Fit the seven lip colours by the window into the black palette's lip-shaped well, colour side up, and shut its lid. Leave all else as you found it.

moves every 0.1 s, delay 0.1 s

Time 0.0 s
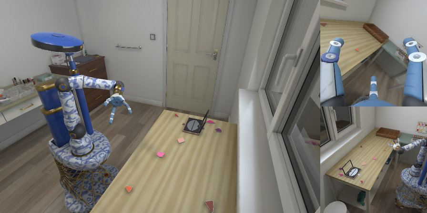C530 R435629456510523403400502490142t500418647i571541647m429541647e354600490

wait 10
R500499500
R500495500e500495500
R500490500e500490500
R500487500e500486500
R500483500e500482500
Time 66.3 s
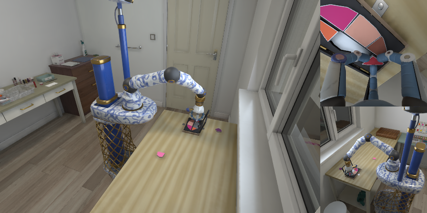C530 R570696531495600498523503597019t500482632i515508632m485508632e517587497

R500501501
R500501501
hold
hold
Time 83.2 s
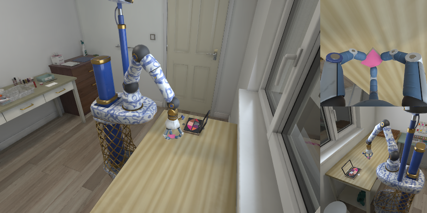C530 R522681470500600500527500404036t500473633i523513633m478513633e476553487

R540500545500473500500
R540500545500473499500e522508507
R541500545501472499500
R541499545501472500500
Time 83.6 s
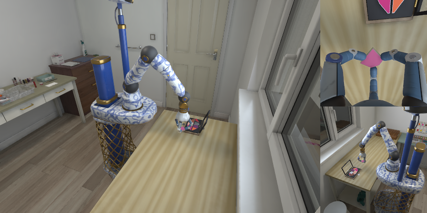C530 R540681489500600500564500423037t500473632i523513633m478513633e487557491

R541499545500473500500
R540500545500475499500
R540503545500477499500e529519509
R539506544500479499500
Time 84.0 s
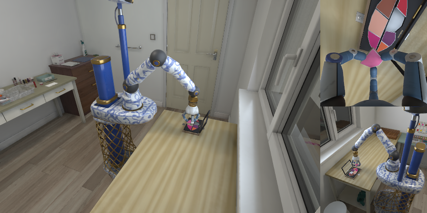C530 R560682512500600500591500458037t500473632i523513633m478513633e500564496

R533515537501481500500
R525523528501485500500
R514524515500491499500
R504520504500496499500t500503498i496498498m504498498
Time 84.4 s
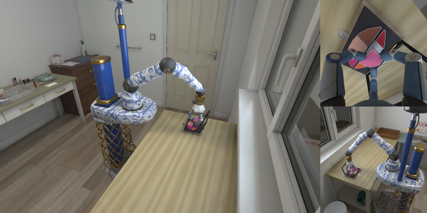C530 R570690522499600500597501476037t500473632i523513633m478513633e512575500

R500511500
Rt500502499i497499499m503499499
R499500500
hold
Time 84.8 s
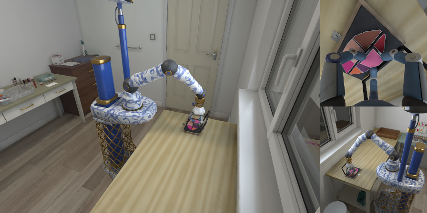C530 R570693522500600500597500477037t500473632i522514633m478513633e513577500

hold
R501502500500501499500
R501504500
R500505500
R500505500
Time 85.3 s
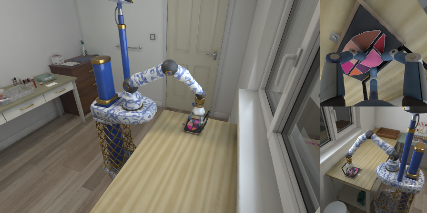C530 R570695522500600500597500476037t500473632i522514633m478513633e513577500

R500504500
R500503500
hold
R499502500i498498500m504498498
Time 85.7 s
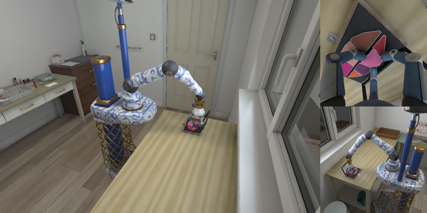C530 R570696522501600500597499476036t500473632i522513632m478513633e514578500

hold
R498502500t500503499m505498498
R498502501
hold
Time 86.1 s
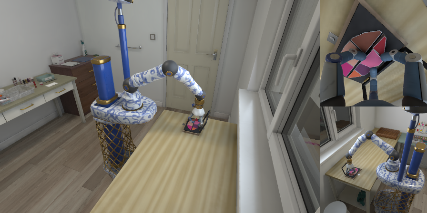C530 R570696522501600500597499476036t500473632i522514632m478513633e514578500

hold
hold
R500503500
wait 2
R500502500t500502499i499498500m504498498
R500501500t500501500i499499500m501499499
R500500500t500499500i500501500m499500500
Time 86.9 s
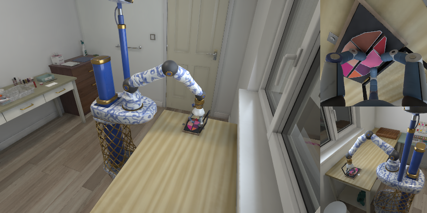C530 R570696522501600500597500476036t500473632i522514632m477513633e514578500

R500500500500501501500i501501500m499501500
R500500500t500498500i502501500m498501500
R500499500500501500500t500498500m499501500
hold
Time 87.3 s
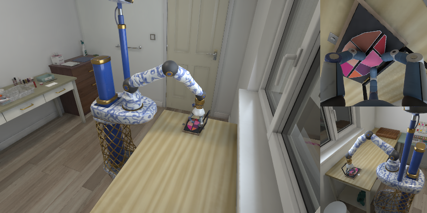C530 R570696522500600500597500475041t500471632i523515632m475514633e514578500

Rm499501500
Ri501500501
Ri502500501
hold
R500498501
R501496503
R503495508
